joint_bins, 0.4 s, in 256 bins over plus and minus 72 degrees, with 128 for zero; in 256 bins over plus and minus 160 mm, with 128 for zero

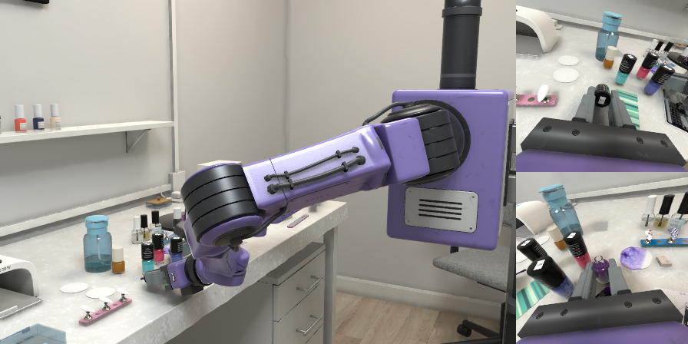R joints 67 24 82 74 -19 32 88, 699 -22 22, 84 39 -38, 42 -91 0, 26. L joints 74 48 66 105 -37 59 98, 611 161 31, 93 -17 -33, -18 -98 1, 27. Torso joints 682. Camera -66 995 423, 46 -88 -16, -89 -46 0

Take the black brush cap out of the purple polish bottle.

128 128 128 128 128 128 128 45 127 127 128 127 127 128 129 0 128
